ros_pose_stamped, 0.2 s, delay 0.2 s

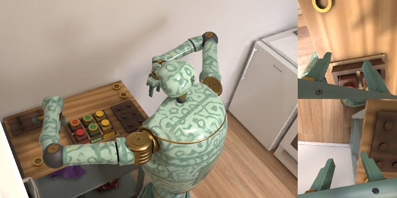R 363 -237 992, 1 1 -100, 0 100 1, 53. L 504 316 973, 1 -1 -100, 76 -65 1, 63. Base. Camera -378 824 2238, 41 -57 -71, -74 -66 10
right_pose: {position: {x: 0.3631, y: -0.2374, z: 0.9923}, orientation: {x: -0.001, y: 1.000, z: 0.006, w: 0.003}}
right_gripper: {position: 0.0526}
left_pose: {position: {x: 0.5037, y: 0.3155, z: 0.9735}, orientation: {x: 0.909, y: 0.417, z: 0.000, w: 0.005}}
left_gripper: {position: 0.0626}
base: {forward: 0.0000, left: 0.0000, turn_left: 0.000}

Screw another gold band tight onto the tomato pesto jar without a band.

left_pose: {position: {x: 0.5046, y: 0.3837, z: 0.9559}, orientation: {x: 0.661, y: 0.750, z: -0.002, w: 0.004}}
